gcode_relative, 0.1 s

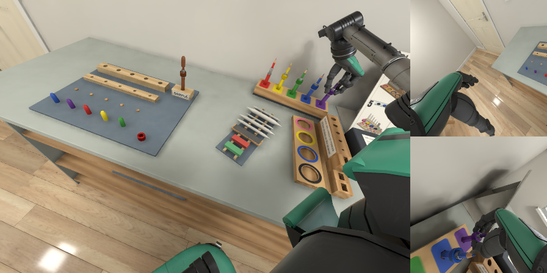R 343 -771 913, -13 6 -99, -49 -87 1, 15, tips 15 32 124, 23 61 125, 6 62 125, -10 41 57, -22 41 52. L 485 287 1289, 0 0 -100, -95 -30 0, 96, tips 15 12 123, 21 -106 124, 4 -106 125, -13 -107 122, -28 -104 102. Base. Head -32 39. Camera 166 -46 1210, 50 -42 -76, -52 -84 12

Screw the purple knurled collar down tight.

T1 G91 G1 X-0.3 Y0.6 Z-0.4 A0.3 B0.0 C0.0 S0.1
T1 M100 (little) -0.3 0.9 -0.6
